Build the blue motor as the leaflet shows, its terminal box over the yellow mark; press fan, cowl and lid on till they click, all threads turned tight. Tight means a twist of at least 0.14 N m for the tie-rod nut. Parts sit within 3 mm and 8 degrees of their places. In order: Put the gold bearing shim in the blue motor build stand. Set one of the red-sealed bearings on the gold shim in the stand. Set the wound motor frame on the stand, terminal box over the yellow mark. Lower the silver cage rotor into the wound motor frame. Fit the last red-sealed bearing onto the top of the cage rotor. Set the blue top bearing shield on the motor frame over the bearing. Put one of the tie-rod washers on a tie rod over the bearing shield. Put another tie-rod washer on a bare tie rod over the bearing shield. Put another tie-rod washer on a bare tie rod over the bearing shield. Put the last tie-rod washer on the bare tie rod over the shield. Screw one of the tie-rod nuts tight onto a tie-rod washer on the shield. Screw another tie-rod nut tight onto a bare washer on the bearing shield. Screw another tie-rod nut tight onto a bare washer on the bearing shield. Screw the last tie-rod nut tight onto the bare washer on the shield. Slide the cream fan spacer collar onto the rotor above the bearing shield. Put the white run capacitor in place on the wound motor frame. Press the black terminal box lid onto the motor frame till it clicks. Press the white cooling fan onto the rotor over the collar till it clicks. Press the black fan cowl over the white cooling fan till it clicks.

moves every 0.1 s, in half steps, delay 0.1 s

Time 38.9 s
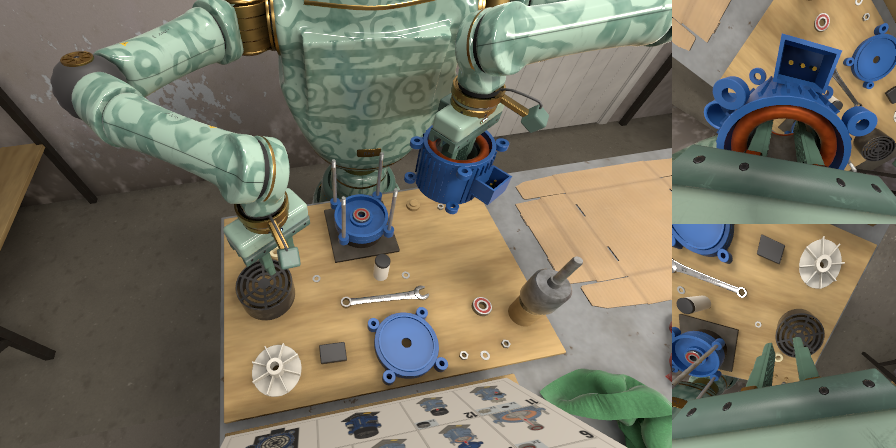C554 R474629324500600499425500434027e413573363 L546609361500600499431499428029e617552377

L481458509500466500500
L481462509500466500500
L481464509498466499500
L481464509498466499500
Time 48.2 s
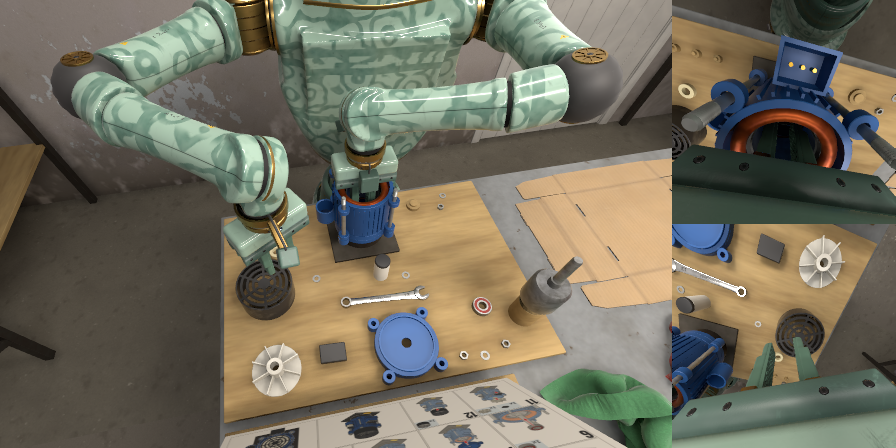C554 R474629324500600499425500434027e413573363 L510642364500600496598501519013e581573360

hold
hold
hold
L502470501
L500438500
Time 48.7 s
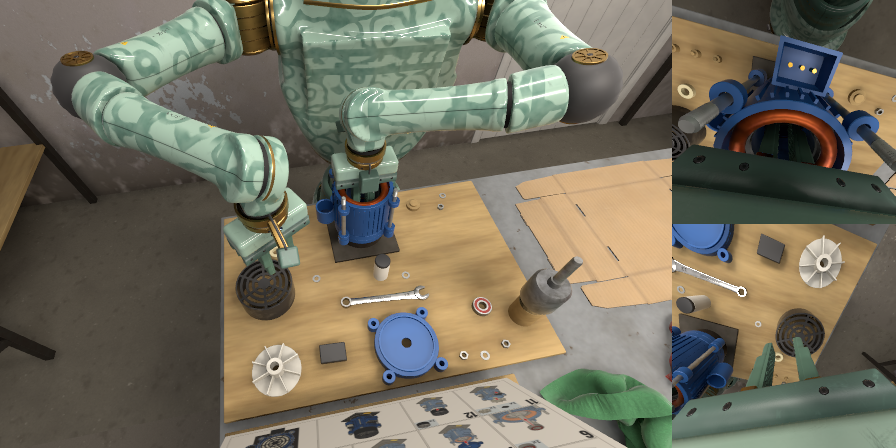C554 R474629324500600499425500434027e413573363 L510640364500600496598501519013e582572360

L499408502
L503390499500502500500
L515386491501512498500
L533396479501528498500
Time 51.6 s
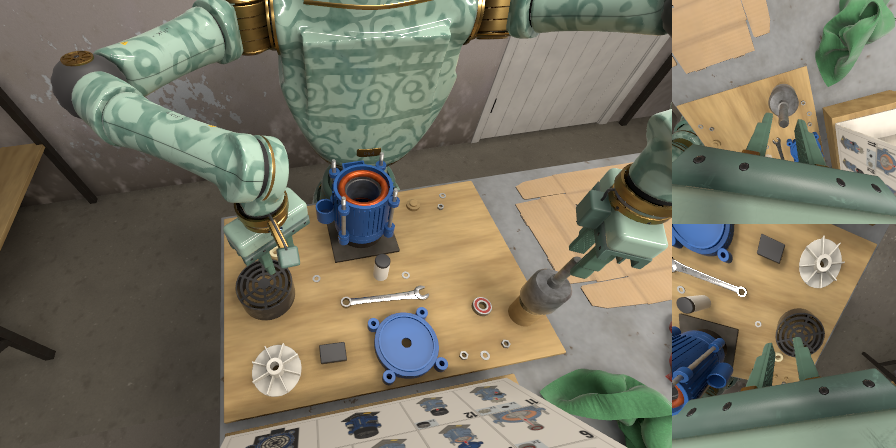C554 R474629324500600499425500434027e413573363 L584617315500600499468499405032e622558378

L501532503
L501516503
hold
hold
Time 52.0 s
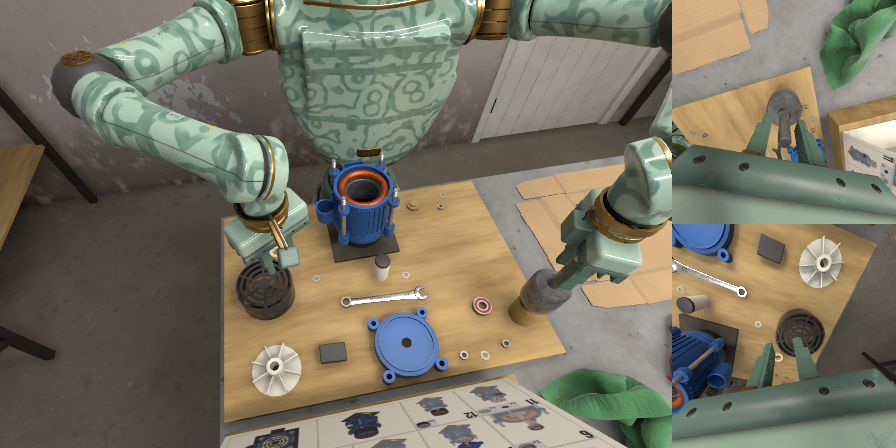C554 R474629324500600499425499434027e413573363 L584623315500600499468499405032e622560377

L500498500500500500468
hold
L499500502
hold
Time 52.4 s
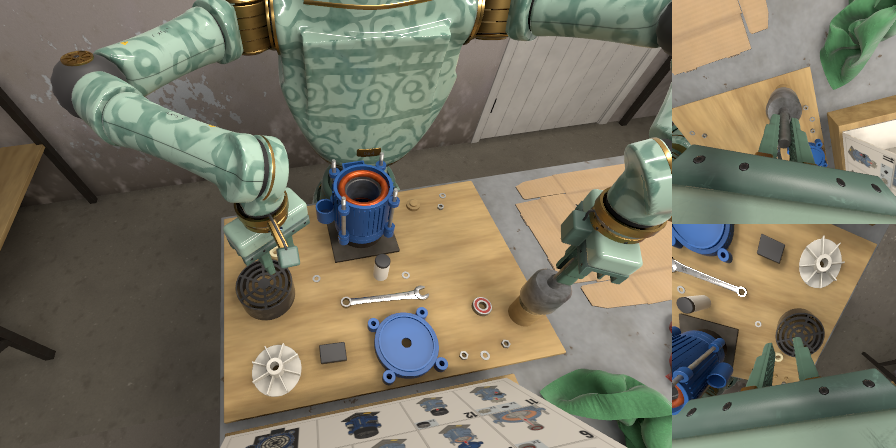C554 R474629324500600499425499434027e413573363 L584623315500600499468499405014e622560377

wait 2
L499478502
L500454500
L498424499
L494402504
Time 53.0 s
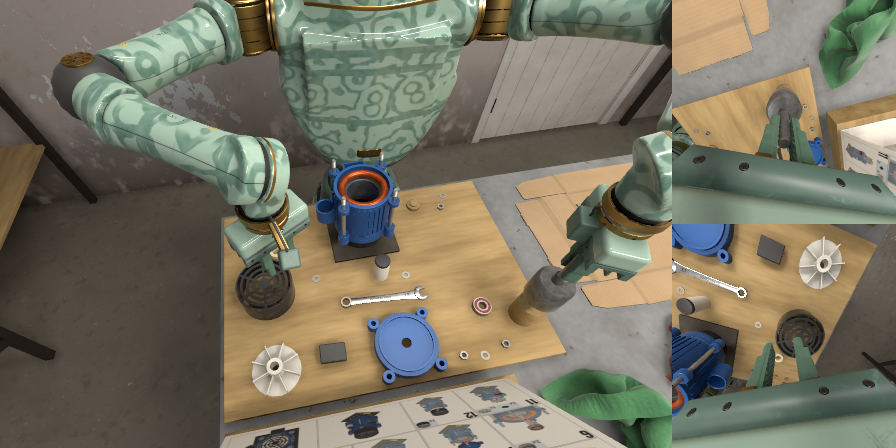C554 R474629323500600499425500434027e413573363 L584616315500600500468500405014e621557378

L482408512498502499500
L468424519497504501500
L447432534499506502500
L428428547499508502500
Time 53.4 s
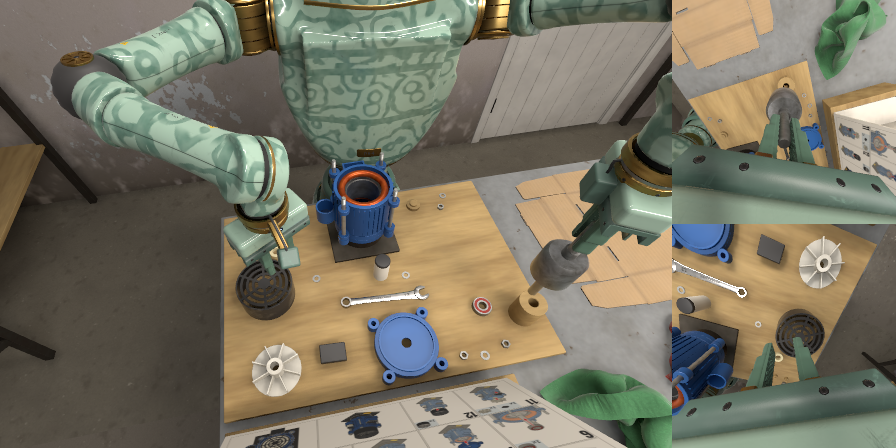C554 R474629324500600499425500434027e413573363 L578601319500600499466499406014e619548380

L413428556500510500500
L410432559500510500500
L410438559498510499500
L410442559497510501500
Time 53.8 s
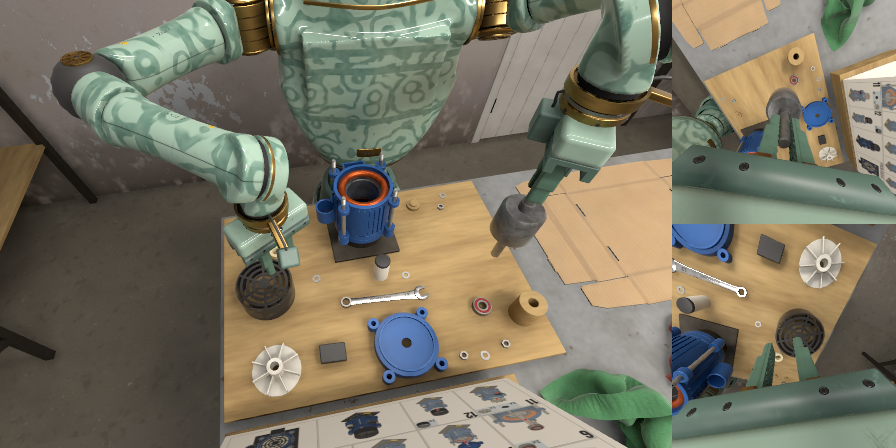C554 R474629324500600499425500434027e413573363 L559588331500600499458499409014e612540381

L410442559499510502500
L409444561500510500500
L406450562500512500500
L406454562500512500500
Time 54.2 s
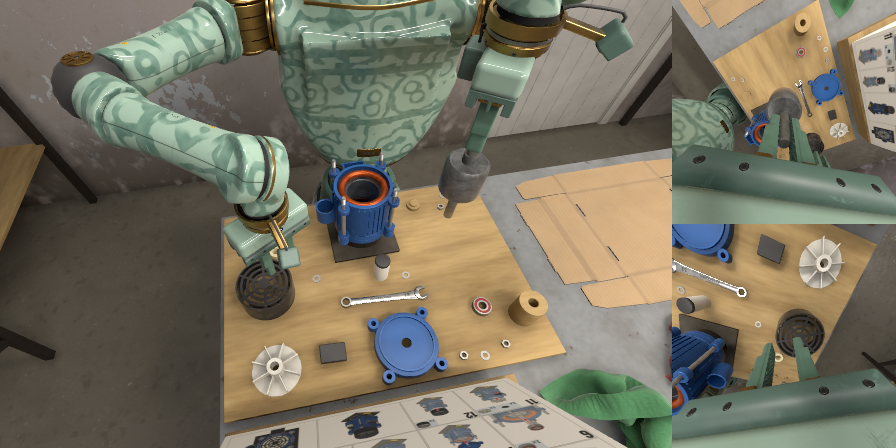C554 R474629324500600499425500434027e413573363 L539578344500600499451499413014e602533380

L411460560500510500500
L419470552498508499500
L440486540500506500500
L464500524500504500500
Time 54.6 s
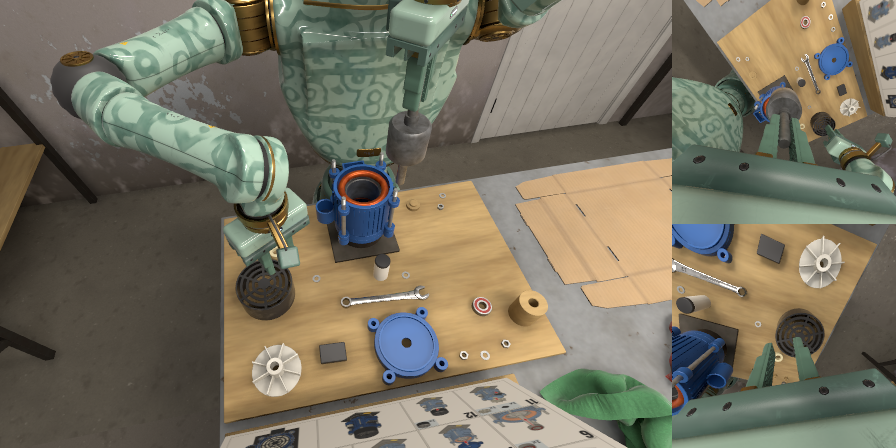C554 R474629324500600499425500434027e413573363 L521574356500600499445499416014e590529380

L485502511
hold
hold
hold
hold
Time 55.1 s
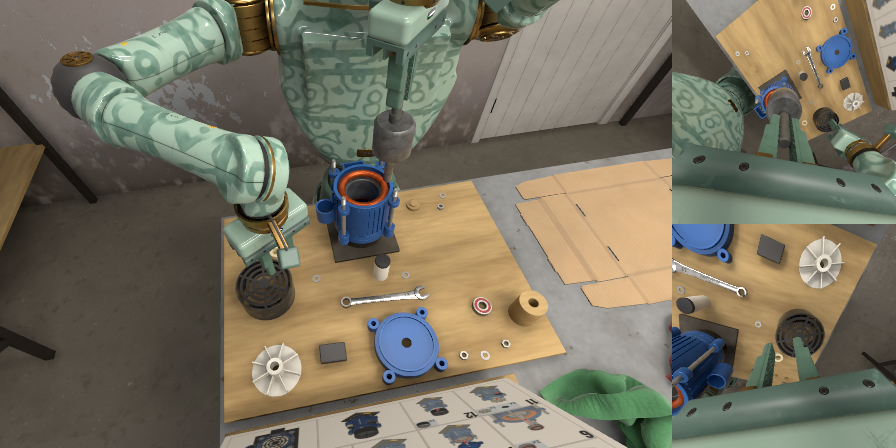C554 R474629324500600499425500434027e413573363 L520575357500600499445499417014e588530379

hold
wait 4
L499492506
hold
L500490504
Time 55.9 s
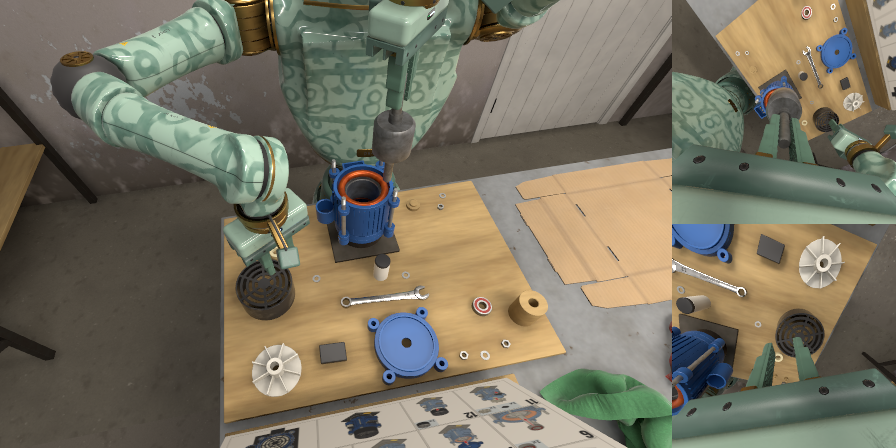C554 R474629324500600499425500434027e413573363 L520575357500600499445499417014e588530379

hold
hold
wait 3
L482492516
L465494531
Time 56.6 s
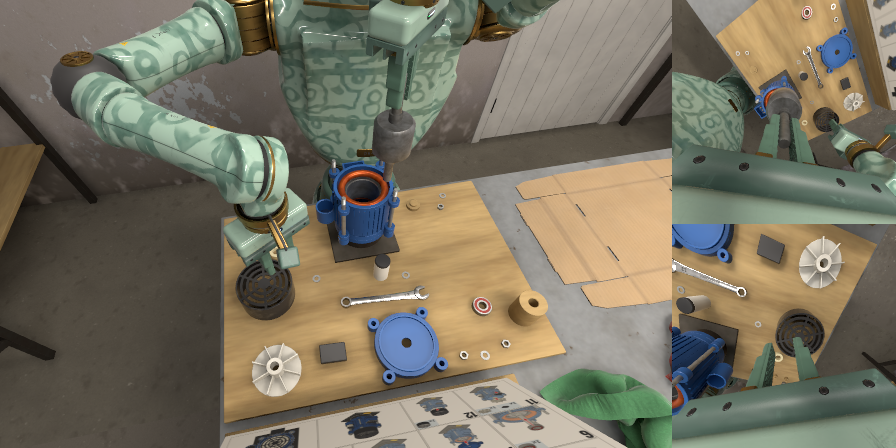C554 R474629324500600499425500434027e413573363 L517575359500600499445499417014e587530379

L456498538500502500500
L461506536
L477522523
L494538508
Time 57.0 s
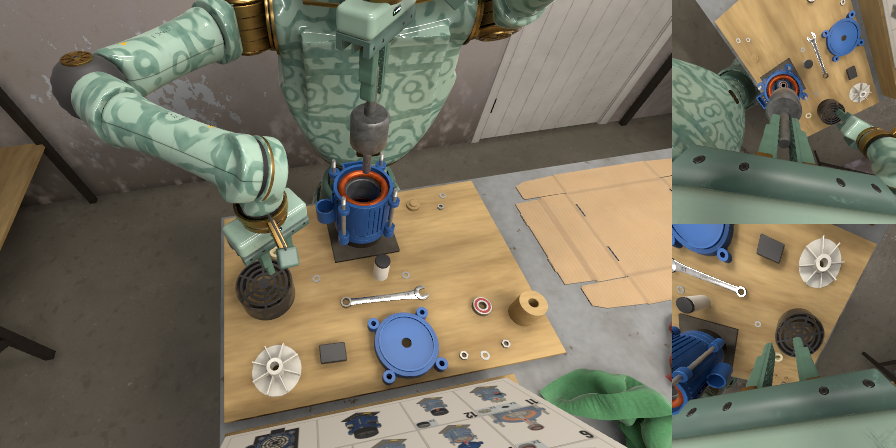C554 R474629324500600499425500434027e413573363 L510579365500600499444499417014e582531377

L502548501
L502548501
L501548503501500498500
L502548505
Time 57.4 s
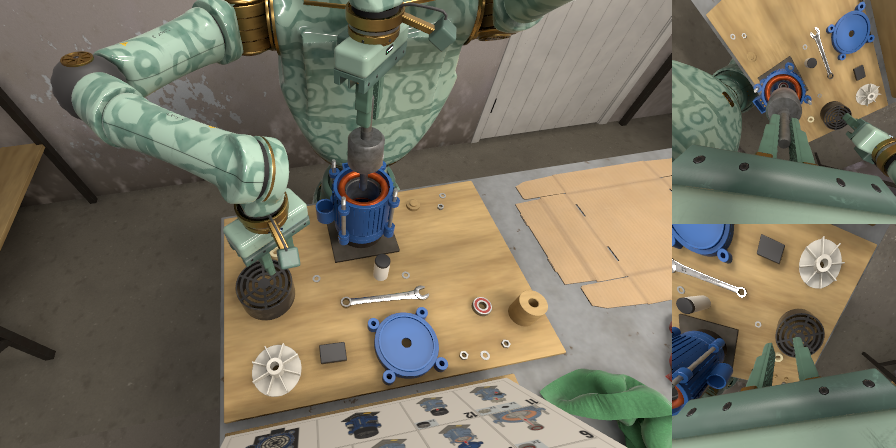C554 R474629324500600499425500434027e413573363 L510593364500600499444499417014e583537373

L502548505
L501544503
L501534503
L501524503
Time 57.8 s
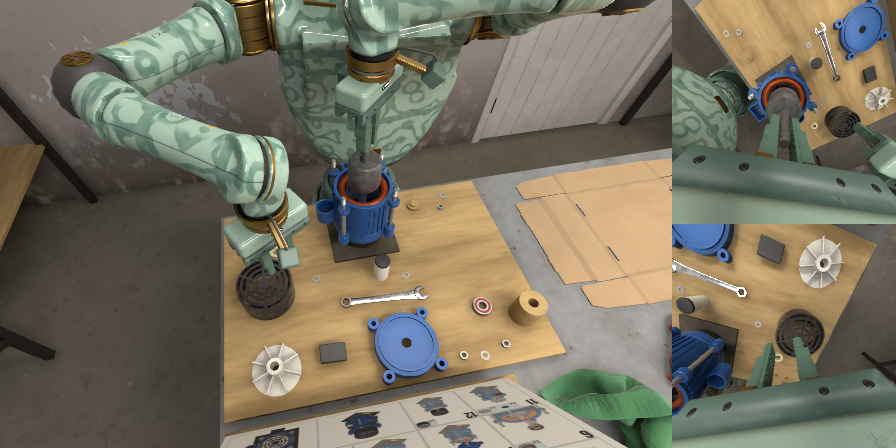C554 R474629324500600499425500434027e413573363 L511603364500600499444499417014e583543369

L501516503
L500512504
L500510504
L501508503
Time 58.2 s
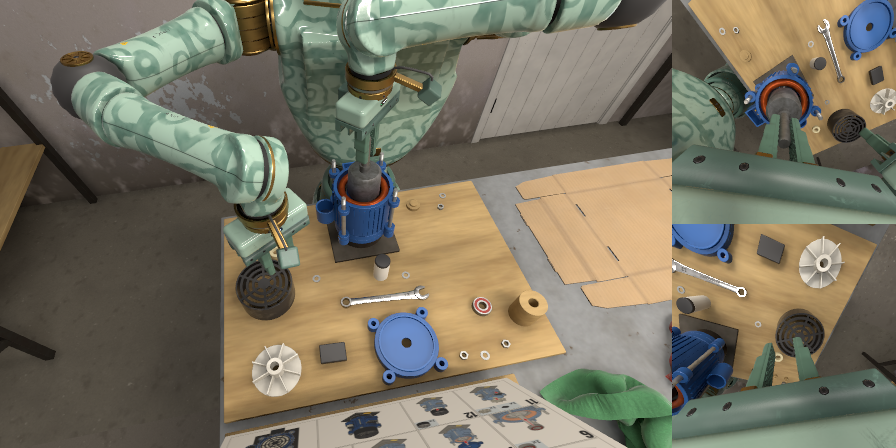C554 R474629324500600499425500434027e413573363 L511609364500600499444499417014e583546368

L501508503
L501506503
L501500503
hold
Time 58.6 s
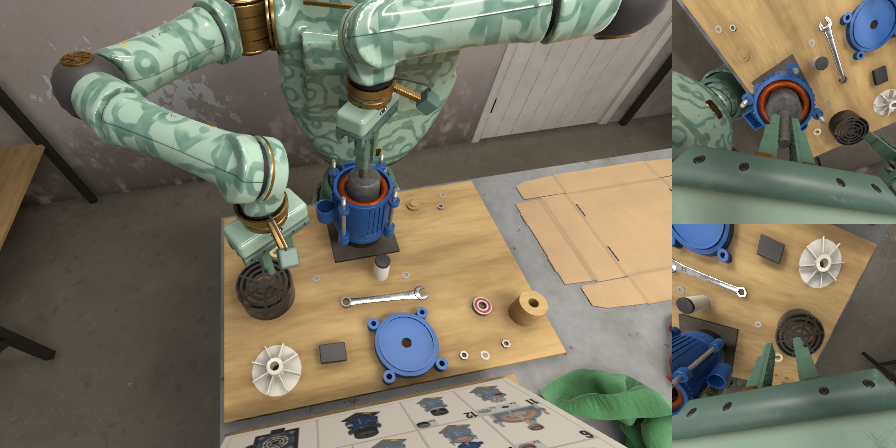C554 R474629324500600499425500434027e413573363 L511612364500600499444499417014e583547367

hold
L501510503
L501530503
L501536503501500498500
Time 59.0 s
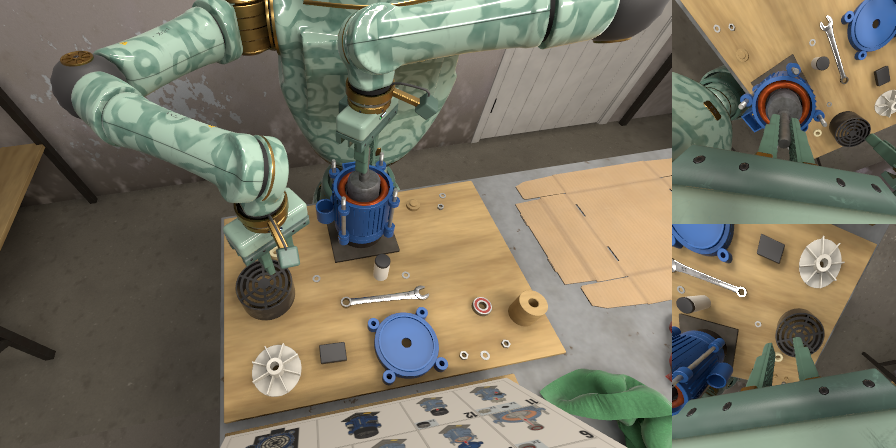C554 R474629324500600499425500434027e413573363 L511617364500600499444499417014e583550366

L501528503
L500518504
L500508504
L501500503
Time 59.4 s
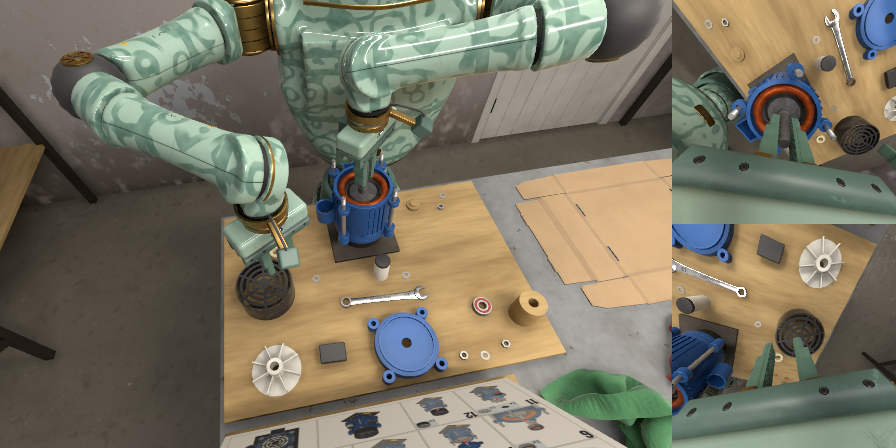C554 R474629324500600499425500434027e413573363 L510622364500600499444499417014e582553364

hold
hold
L501508503500500500516
hold
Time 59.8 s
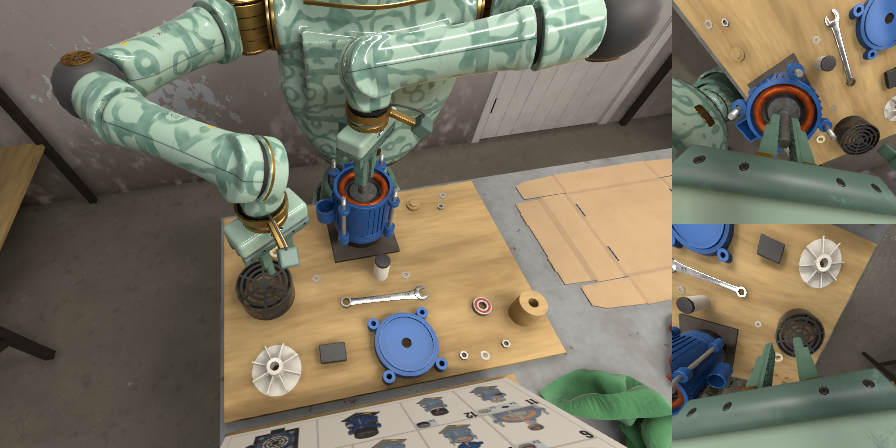C554 R474629324500600499425500434027e413573363 L511622364500600499444499417030e582553364

L501504503
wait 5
L500498500
hold
hold
L500472500
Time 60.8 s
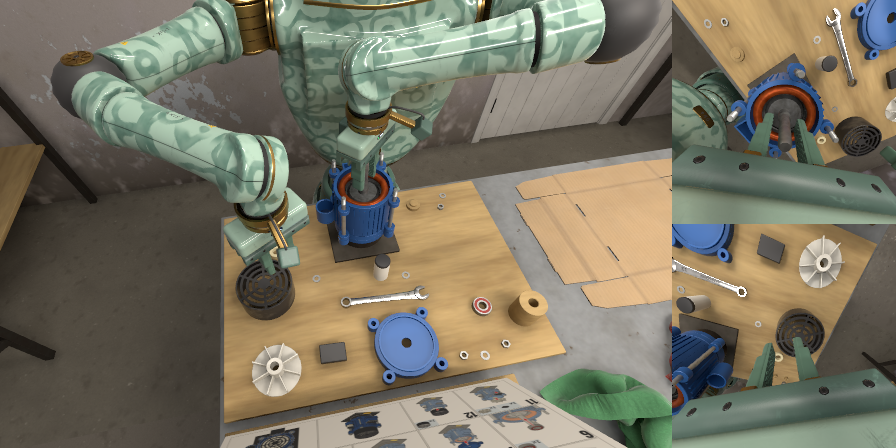C554 R474629324500600499425500434027e413573363 L511623364500600499444499417030e582553364

L500442500
L500414500
L505402498
L523426482
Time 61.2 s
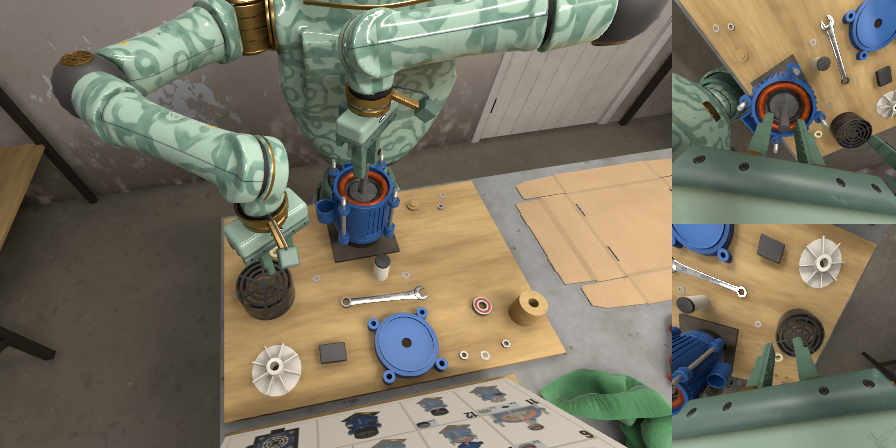C554 R474629324500600499425500434027e413573363 L511609364500600499444499417030e583544368

L544464464
L563506449
L576538439500500500506
L579558438
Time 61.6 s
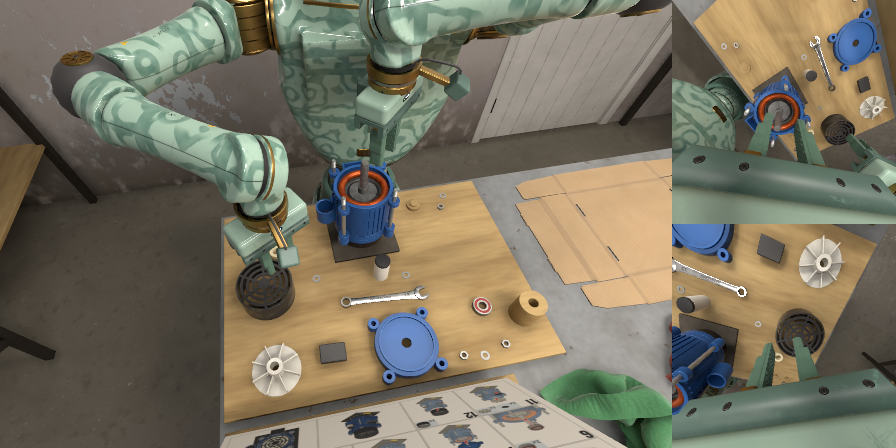C554 R474629324500600499425500434027e413573363 L521604355500600499444499417030e594545370

L577568442
L572572444
L572574444
L569576445
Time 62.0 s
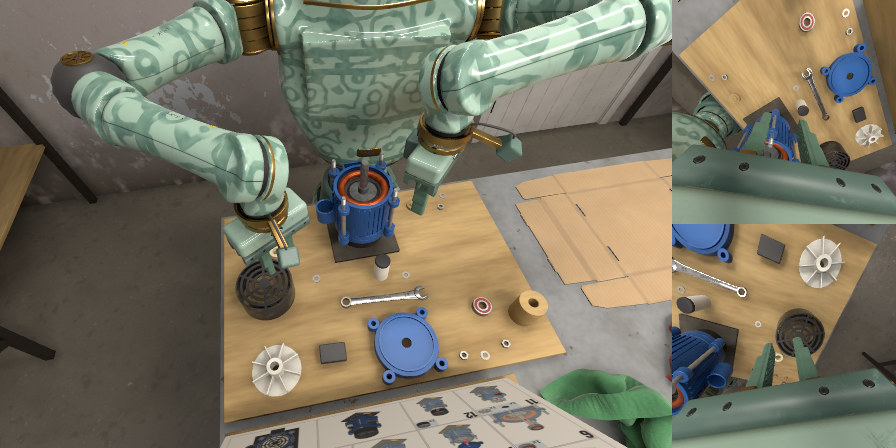C554 R474629324500600499425500434027e413573363 L538619342500600500444500417036e605555369

L568578447498500499510
L568578447
L567578446
L566580448
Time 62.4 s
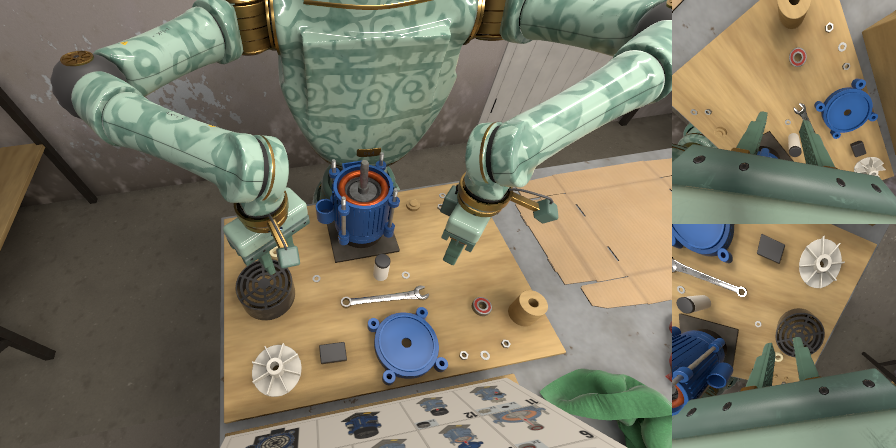C554 R474629324500600499425499434027e413573363 L555638328500600500444500417046e612565369

L562578450
L550562460
L534544471
L517522486
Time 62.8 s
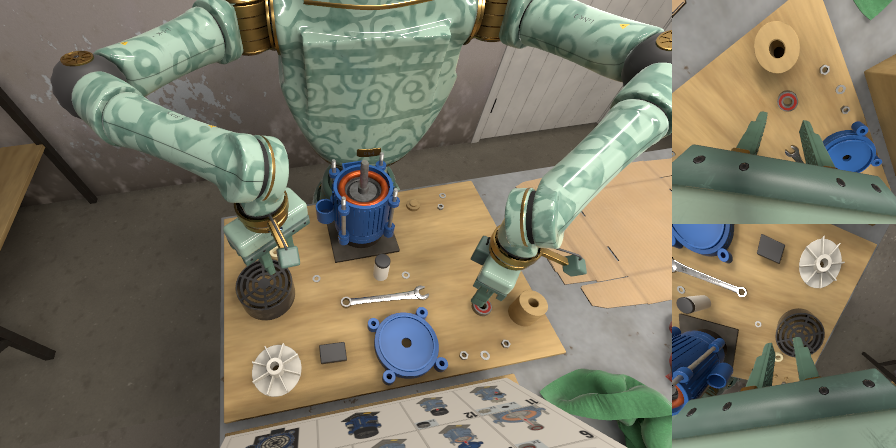C554 R474629324500600499425499434027e413573363 L565652319500600499444500417046e613574369

L506506496
hold
hold
hold
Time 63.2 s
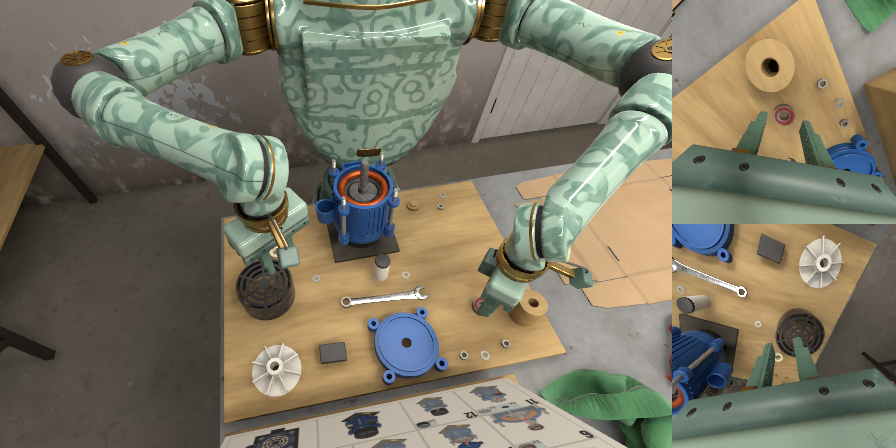C554 R474629324500600499425499434027e413573363 L567654318500600499444499417046e613575369

L497520503
L494540504
L497540503
L500528500
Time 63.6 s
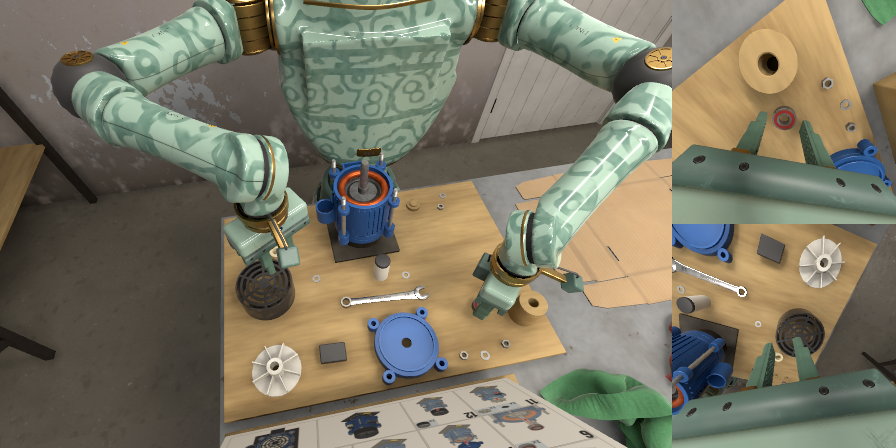C554 R474629324500600499425500434027e413573363 L566660318500600499444499417046e612578368

L500514500
hold
hold
L499498502500500500460
L501498503500500500460
